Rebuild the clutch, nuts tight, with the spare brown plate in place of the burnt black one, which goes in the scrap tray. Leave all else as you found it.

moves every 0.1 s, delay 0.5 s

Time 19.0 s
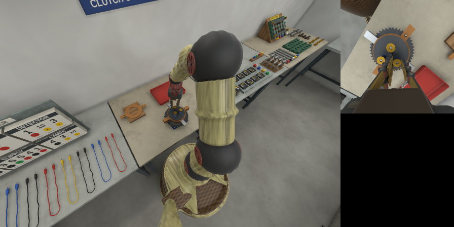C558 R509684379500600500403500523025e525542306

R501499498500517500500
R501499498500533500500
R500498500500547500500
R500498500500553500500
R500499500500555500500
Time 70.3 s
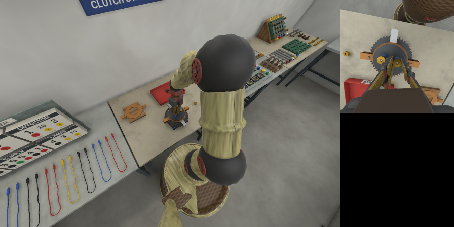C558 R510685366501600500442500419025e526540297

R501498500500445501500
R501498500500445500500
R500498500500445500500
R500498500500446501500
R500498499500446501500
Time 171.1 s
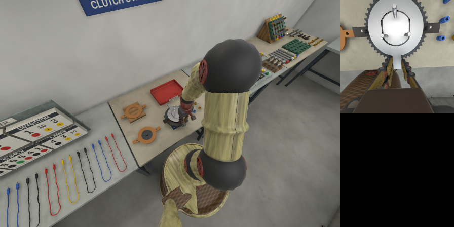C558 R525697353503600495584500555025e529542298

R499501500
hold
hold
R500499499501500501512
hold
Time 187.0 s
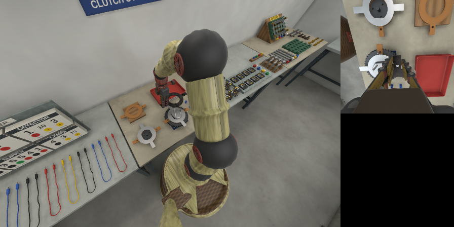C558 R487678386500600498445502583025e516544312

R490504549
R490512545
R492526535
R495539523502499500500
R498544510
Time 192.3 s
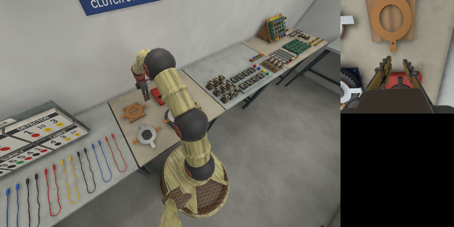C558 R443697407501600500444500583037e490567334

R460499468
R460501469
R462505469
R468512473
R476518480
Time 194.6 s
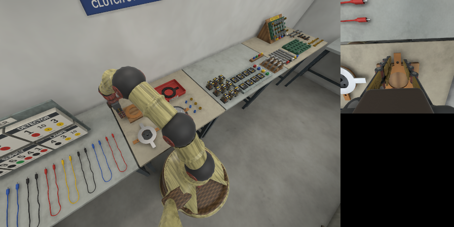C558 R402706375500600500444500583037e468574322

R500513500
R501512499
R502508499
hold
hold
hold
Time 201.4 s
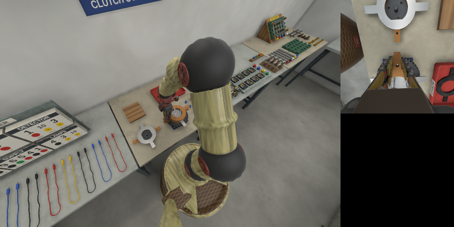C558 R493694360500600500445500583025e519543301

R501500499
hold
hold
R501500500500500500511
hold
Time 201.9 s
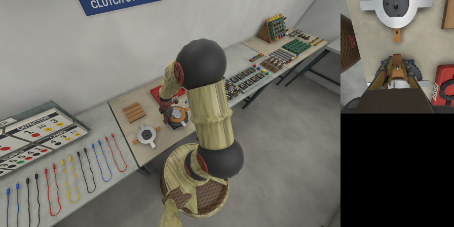C558 R493700359500600500445500583026e518545304

hold
hold
hold
hold
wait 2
R501492499500500500540
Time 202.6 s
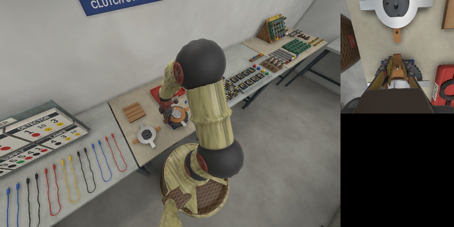C558 R493700360500600500445500583031e517545305

R501485500500500500540
R501472500500500500540
R501462498500500500540
R497456494500500500540
R493457488499500500540
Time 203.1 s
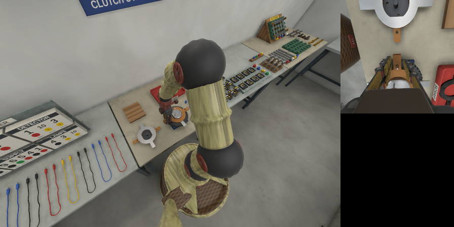C558 R493700360500600500445500583037e517545304

R484472476499500500540
R476489463500500500533
R472499456
R471500456
R472502456
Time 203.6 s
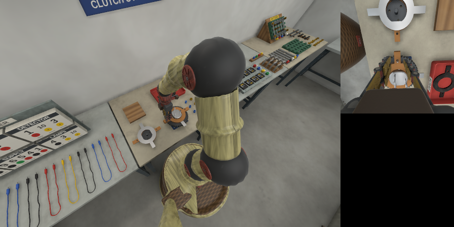C558 R492683358500600501445499583048e523538290

R473505456
R475514459
R477525463
R482536472
R489544480
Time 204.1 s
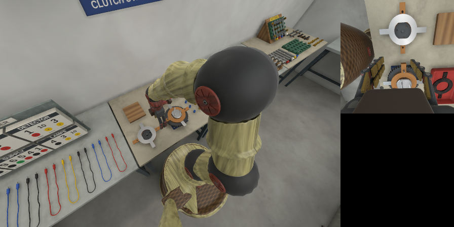C558 R479678339501600502445499584085e525536279

R495545489
R499541495
R501530498
R502518499
R502507499
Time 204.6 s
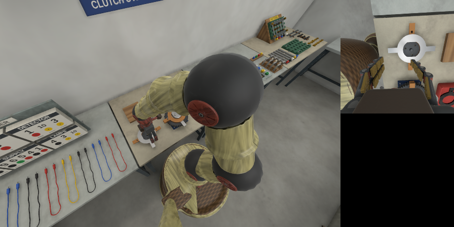C558 R467691321501600501445500583085e515540283

hold
hold
hold
hold
hold
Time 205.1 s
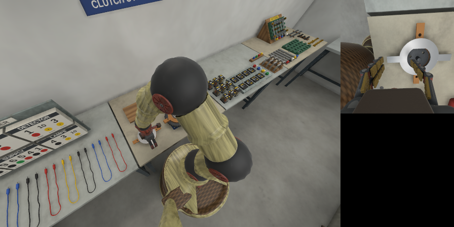C558 R466707319501600500445500583085e505546290

hold
R502503500
R501507500
R501511500
R501513500
R502512500
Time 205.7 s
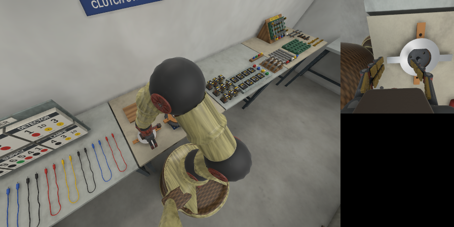C558 R466708319500600500445500583085e505546290

R502508500
R501503500
hold
hold
hold
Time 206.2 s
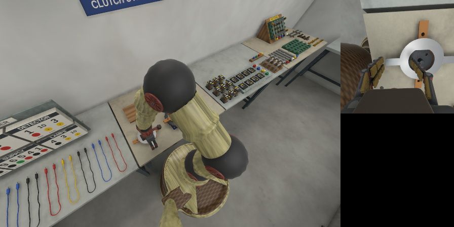C558 R466714319500600500445500583085e501549293

R501499500500501500475
hold
hold
hold
hold
hold
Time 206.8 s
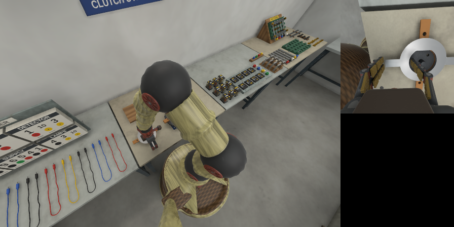C558 R466715319500600500445500584085e499550294

hold
hold
hold
hold
hold
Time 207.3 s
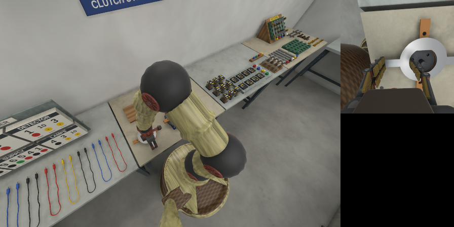C558 R466715319500600500446500584075e499550294

hold
R501493500
R501485500
R501471500
R502459499
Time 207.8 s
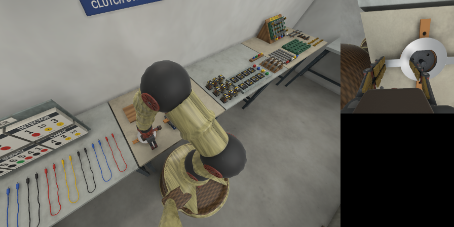C558 R466715319500600500446500584074e499550294

R501448500
R502445501
R506446505
R514451509
R526462517501500501500
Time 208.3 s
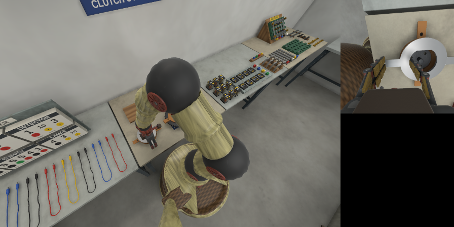C558 R467708318501600499446501584074e504547291

R536475524
R542487528
R545494528
R545498528
R545498529
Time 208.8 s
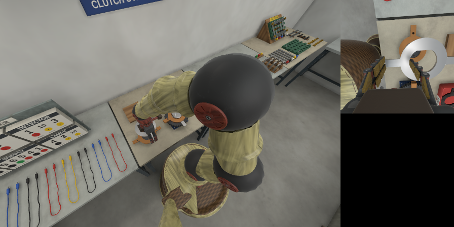C558 R472680323500600499445501584074e526536276

R545497529
R545497529
R545497529
R545498529
R542498527502499500500
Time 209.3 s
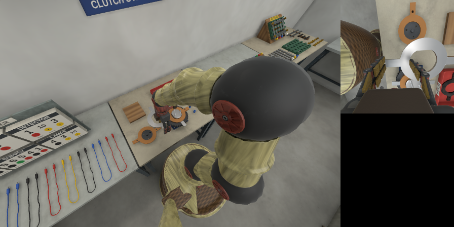C558 R494678337500600498446502584074e530535274

R537500523
R525503515
R513506507
R504503502
hold
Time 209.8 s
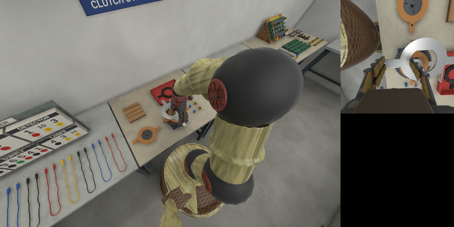C558 R514678351500600498445501584074e530535279

hold
R500497499
R500497499502500501500
hold
R501500499502500502500
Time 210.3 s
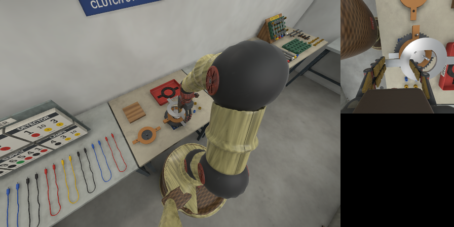C558 R523681357501600498445502583074e531537285

R500507499
R500514500501501500500
R499519501499501499500
R498520503497500498500
R497517503494499496500
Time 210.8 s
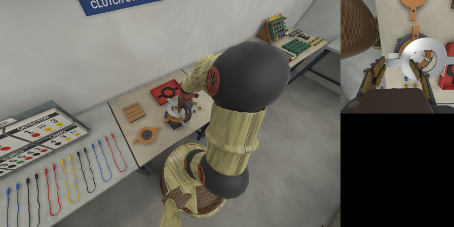C558 R523681357501600499445501583074e531537285

R497511503495500497500
R499508501499500499500
R501503498
R501499497502500501500
hold
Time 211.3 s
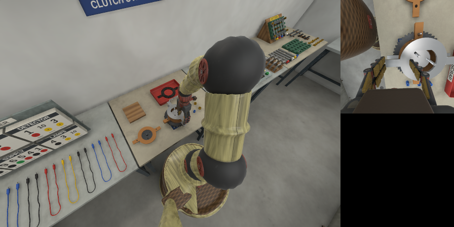C558 R523691358504600494446507584074e529540295

hold
R500500499499500500510
hold
hold
R500501499
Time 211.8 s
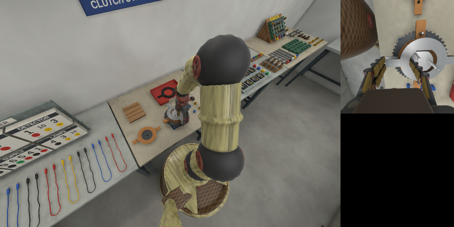C558 R522695358507599490446512583074e527543303

hold
hold
hold
hold
hold
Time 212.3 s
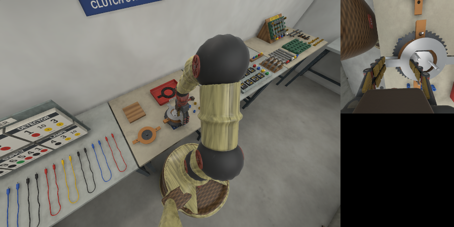C558 R522695359507599489446512583079e527543304

hold
R499499499
hold
R500499498
hold
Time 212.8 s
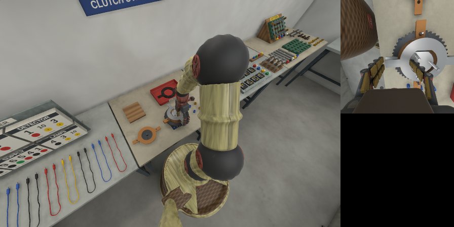C558 R522695358507599489446512583084e527543304

hold
R500494499
R499486500
R498475502
R499468503501502500500
R500472501502515499500
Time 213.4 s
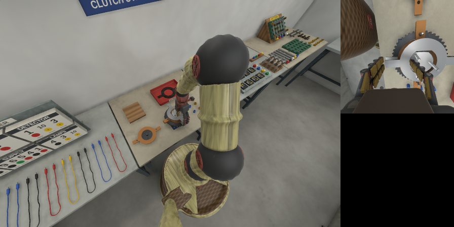C558 R522695358507599490446512583084e527543303

R501484498502528499500
R501493498503535498500
R502497498503537497500
R503498497503538497500
R503498496503538497500
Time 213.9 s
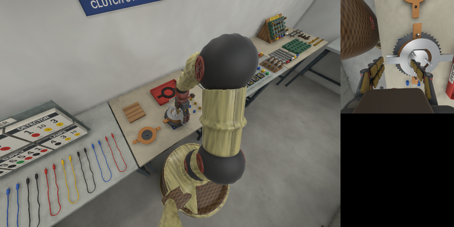C558 R521685359506599491449511585084e529539295

R503498496503538496500
R503498496502537496500
R502498496501537496500
R502499496500537496500
R503506496500532496500
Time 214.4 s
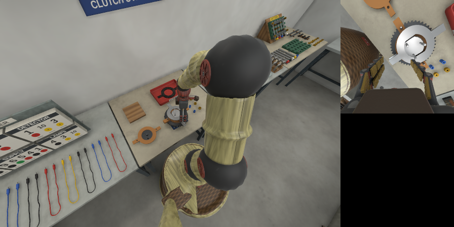C558 R522682358505600492513507599084e529538291

R503512496500525497500
R502514497500514499500
R502512497
R502507498
hold
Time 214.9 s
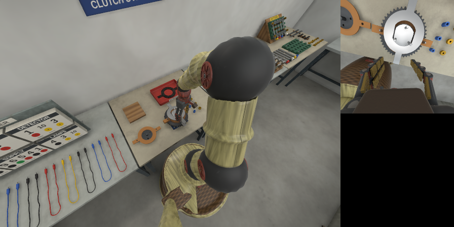C558 R523682357506599491569502573084e529538291

hold
R500501499500500500460
R500505498500500500460
R501509498500500500460
R502511498
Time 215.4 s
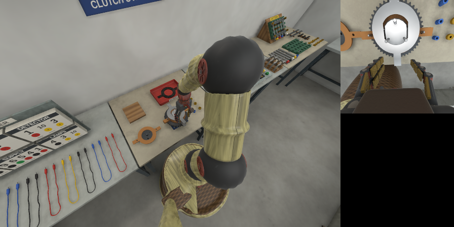C558 R524688356506599490584500555084e529540296

R502509498
R501507498500500500460
R501503498500500500465
R500500499
hold
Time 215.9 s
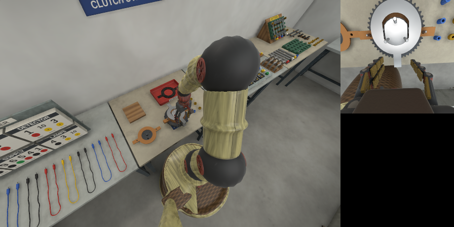C558 R524692355506599489584500554082e529541299

hold
hold
hold
R501499499501500500460
hold
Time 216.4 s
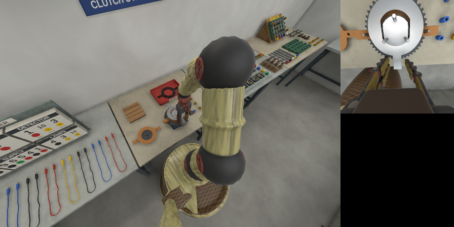C558 R524694355507599489584500554045e528542300

hold
hold
hold
hold
hold
hold
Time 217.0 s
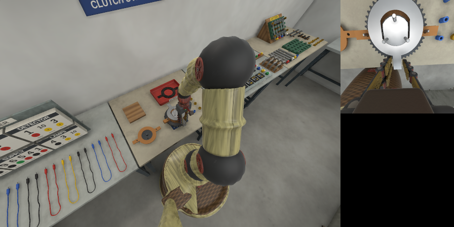C558 R524695355507599490584500554026e528542300

hold
hold
R501496498499500499500
R501494497498500499500
R502496495
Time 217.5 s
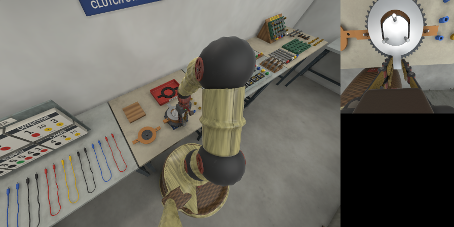C558 R524695355507599490584500555025e528542300

R504500494501500500500
R504503494503500502500
R502505496505500503500
R501507498505500503500
R500507499505500503500
R500506499504500503500
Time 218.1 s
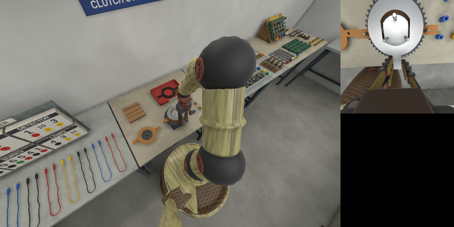C558 R525694354507599489584500555025e529542299

R501504499503500502500
R501501499502500501500
hold
hold
R501498499500500500512
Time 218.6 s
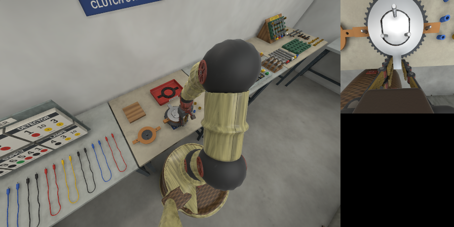C558 R526698353502600498584500555025e530542297

hold
hold
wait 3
R500499499
hold
hold
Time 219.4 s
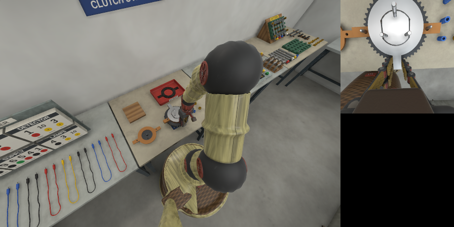C558 R526699353500600500584500555025e530542297

hold
R500493499
R500484499
R500471499
R499460498500499500500
R492456497500497500500
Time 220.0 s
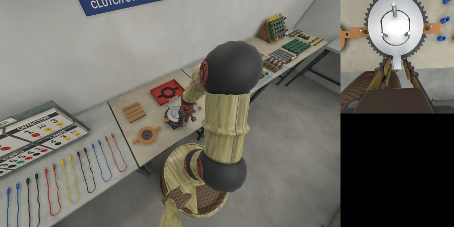C558 R526699353500600500584500555037e530542297

R482461493500493500500
R468477489499487500500
R457491485499483500500
R452499484499481500500
R451499484500481501500
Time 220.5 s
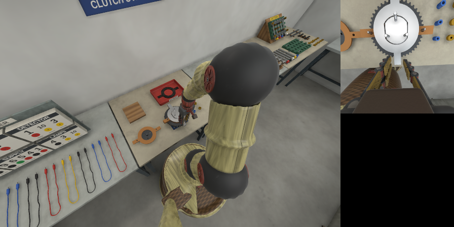C558 R525686353500600500583500556037e531537282

R452499483500480501500
R452499482499480501500
R452499483499481502500
R451499484499481502500
R451500483499480502500
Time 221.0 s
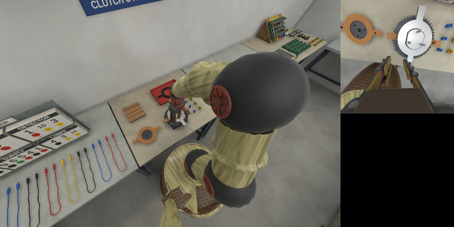C558 R505678346501600500566499575037e530536276

R451500483499480502500
R452500483499481501500
R452499483500481501500
R453500483500480502500
R455502484499480502500
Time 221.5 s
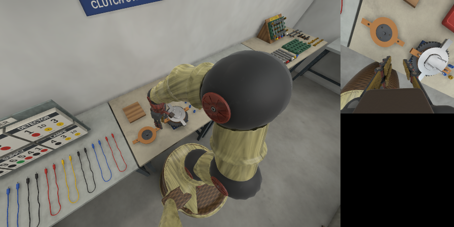C558 R479678338501600500535499593037e524536279

R459506486499481501500
R464512488499481501500
R471519489499480501500
R477525491499480501500
R484532493499481502500
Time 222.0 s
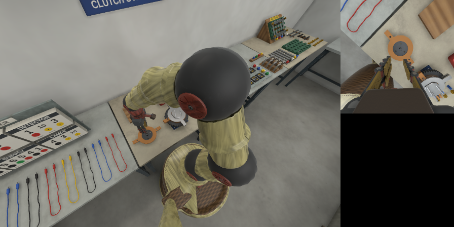C558 R454678329501600501501499600037e514538283

R490538495500481502500
R496541498500483501500
R499540499500486501500
R501531499500492501500
R501519499
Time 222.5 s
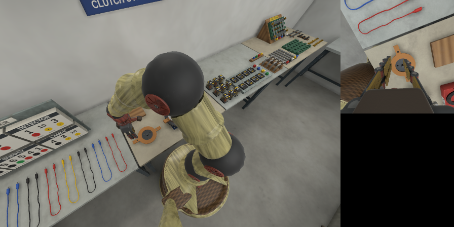C558 R437688323501600500466500594037e499544289

R502508499
R502501500
hold
hold
hold
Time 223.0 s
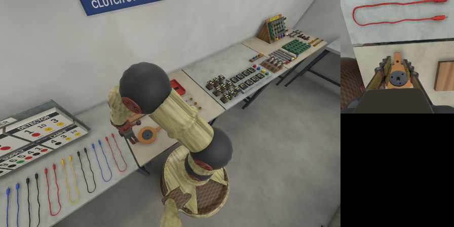C558 R435707322501600500445501584037e488552294

hold
hold
hold
hold
R502498500
hold
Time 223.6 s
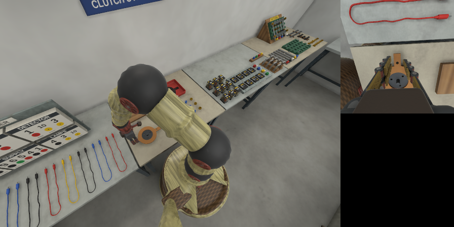C558 R436708322500600500445500584037e487552294

R502498500
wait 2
R501502500
R501506500
R501511500
R501514499
R502513499
R502508500
R502503500
hold
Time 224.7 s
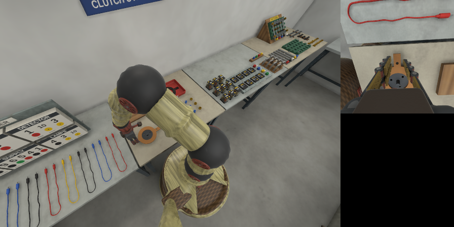C558 R435711322500600500445500584037e485554295

hold
R501498500500501500481
hold
hold
hold
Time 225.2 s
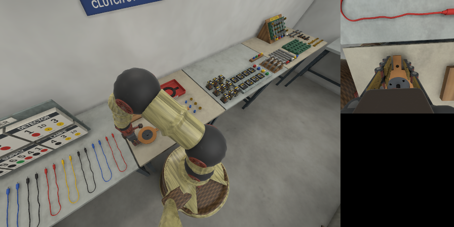C558 R436716322500600500445500584037e483557297

hold
hold
hold
hold
hold
R501498499500500500490
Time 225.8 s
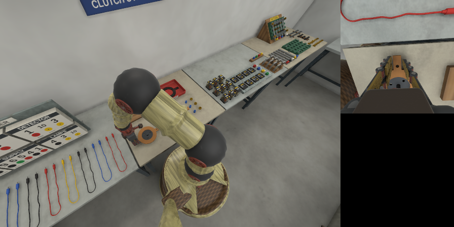C558 R436716322500600500446500584026e483557297

hold
hold
hold
hold
hold
hold
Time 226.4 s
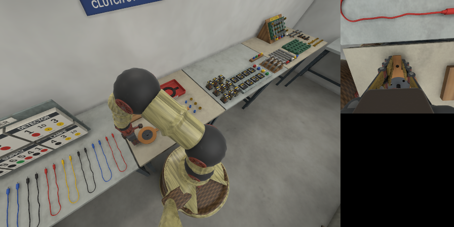C558 R436716322500600500446500584025e483557297

R501493500
R501485500
R501471500
R502460500
R502451500
R502448501
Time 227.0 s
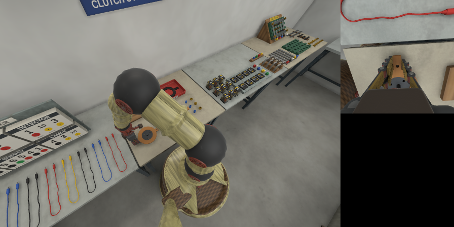C558 R436715322500600500446500584025e483556296

R506448503
R513451508500499500500
R524461516
R536474522
R543487526
